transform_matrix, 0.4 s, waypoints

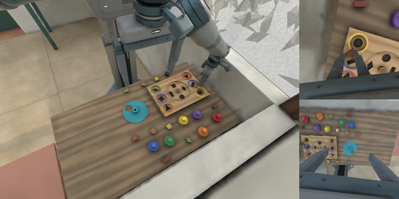R 607 -42 482, 0 0 -100, 0 -100 0, 128. L 477 388 73, 1 0 -100, 51 -86 0, 30. Base. Camera 855 -150 804, -45 21 -87, 37 93 3
right matrix: 1.000 0.000 -0.003 0.607 0.000 -1.000 -0.001 -0.042 -0.003 0.001 -1.000 0.482; gripper: 0.128
left matrix: 0.858 0.513 0.013 0.477 0.513 -0.859 0.004 0.388 0.013 0.003 -1.000 0.073; gripper: 0.030
base: 0.000 0.000 0.000

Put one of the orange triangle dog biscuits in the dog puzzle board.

right matrix: 1.000 0.000 -0.001 0.607 0.000 -1.000 -0.001 -0.042 -0.001 0.001 -1.000 0.482
left matrix: 0.801 0.599 0.003 0.368 0.599 -0.801 0.001 0.356 0.003 0.001 -1.000 0.059; gripper: 0.027
